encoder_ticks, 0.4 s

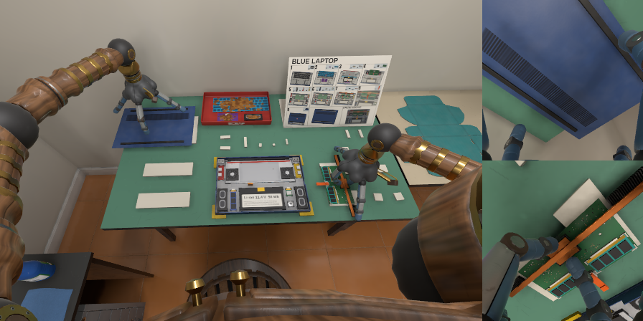R joints 98 74 -118 124 60 -77 -49, 417 -480 28, 0 0 -100, 14 99 0, 23, tips 0 -22 179, 146 0 157, 0 21 179, -146 0 157. L joints 29 77 -94 57 81 -79 21, 857 254 91, 0 0 -100, -99 15 0, 186, tips 0 103 179, 144 0 159, 0 -103 179, -144 0 159. Torso joints 386. Base. Head -10 58. Camera 104 -14 815, 52 -9 -85, -17 -98 0
3161,2889,710,3458,2735,1168,1495,23,0,-22,179,146,0,157,0,21,179,-146,0,157,2382,2923,975,2701,2970,1147,2287,186,0,103,179,144,0,159,0,-103,179,-144,0,159,386,0,0,2048,1934,2709

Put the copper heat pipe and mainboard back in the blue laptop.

3161,2889,709,3457,2734,1169,1495,8,0,-15,176,143,0,160,0,13,175,-142,0,160,2382,2923,975,2701,2970,1147,2287,186,0,102,179,147,0,157,0,-103,179,-147,0,157,386,0,0,2048,1934,2709
